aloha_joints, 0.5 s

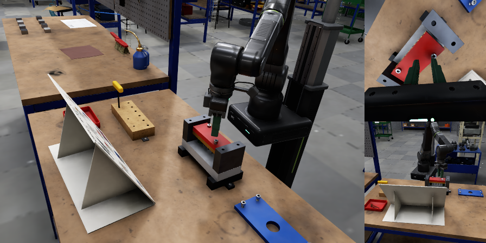R joints -42 33 79 0 68 -103, 482 293 160, 0 0 -100, 57 82 0, 24. Torso joints 457. Base. Camera 881 934 624, -35 -78 -51, -93 37 6
[-0.735, 0.577, 1.377, -0.003, 1.188, -1.799, 0.21, 0.457, 0.000, 0.000, 0.000]

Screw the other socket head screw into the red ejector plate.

[-0.754, 0.609, 1.324, 0.002, 1.207, -2.875, 0.21, 0.457, 0.000, 0.000, 0.000]
